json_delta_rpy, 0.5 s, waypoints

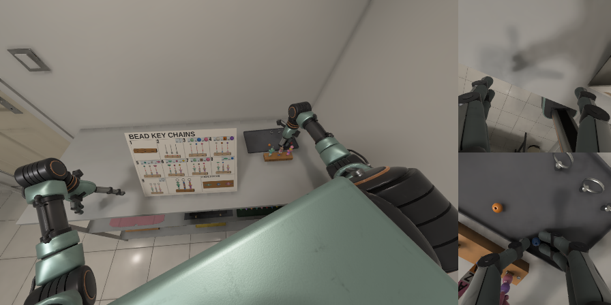R 461 -538 821, 0 0 -100, 32 -95 0, 14, tips 0 -16 146, 12 15 147, -12 14 147. L 522 340 876, 0 0 -100, 0 -100 0, 126, tips 0 75 145, 12 -74 147, -12 -74 147. Base. Camera 119 -33 1486, 52 -26 -81, -44 -90 0

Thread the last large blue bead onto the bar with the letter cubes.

{"right": {"position": {"x": 0.2, "y": 0.0, "z": -1.2}, "rotation": {"roll": -0.1, "pitch": -0.1, "yaw": 0.0}, "grip": 0.02, "thumb": {"thumb_x": 0.0, "thumb_y": 5.8, "thumb_z": 0.0}, "index": {"index_x": 0.0, "index_y": -4.9, "index_z": 0.0}, "middle": {"middle_x": 0.0, "middle_y": -5.0, "middle_z": 0.0}}, "left": {"position": {"x": -0.2, "y": 0.2, "z": 0.0}}, "base": {"forward": -0.1, "left": 0.0, "turn_left": 0.0}}
